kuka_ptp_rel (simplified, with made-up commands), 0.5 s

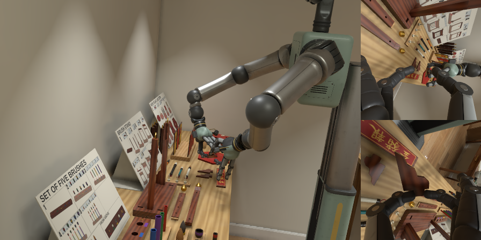R joints 59 33 -89 68 -72 21 -13, 440 -134 135, -41 49 -77, -55 54 64, 14, tips 0 -19 129, 23 77 146, 0 13 130, -23 80 144. L joints 56 50 -125 125 32 -35 -135, 402 48 207, 57 -57 -59, 36 -47 81, 34, tips 0 31 144, 23 -102 130, 0 -20 145, -23 -102 130. Torso joints 931. Base. Camera 344 1559 743, 14 -96 -25, -98 -17 9

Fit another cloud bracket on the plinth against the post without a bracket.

R: PTP_REL {A1 4.27, A2 -1.47, A3 -8.27, A4 -6.01, A5 1.02, A6 16.83, A7 33.45}
R: GRIP(0.0)
L: PTP_REL {A1 -0.02, A2 0.00, A3 -0.01, A4 -0.06, A5 0.01, A6 0.06, A7 0.02}
L: GRIP(35.2)
L: SET_thumb({thumb_x 0.0, thumb_y -1.2, thumb_z 0.8})
L: SET_index({index_x 0.0, index_y -1.9, index_z -1.9})
L: SET_middle({middle_x 0.0, middle_y -4.3, middle_z 1.7})
L: SET_ring({ring_x 0.0, ring_y -1.3, ring_z -2.0})
